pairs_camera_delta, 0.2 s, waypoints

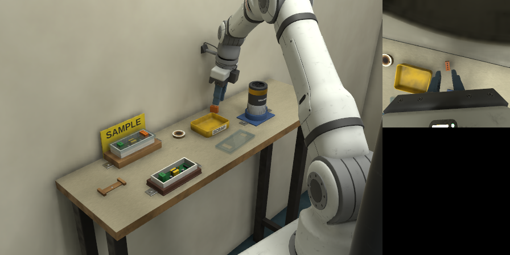R 88 -92 1366, -14 82 56, 46 -45 77, 26. Base. Camera 654, -1 -87 -50

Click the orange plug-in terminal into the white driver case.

position x=-5 y=+2 z=+7 rotation rx=+0.0 ry=-0.4 rz=-0.2 | base forward=+0 left=+0 turn_left=+0.0
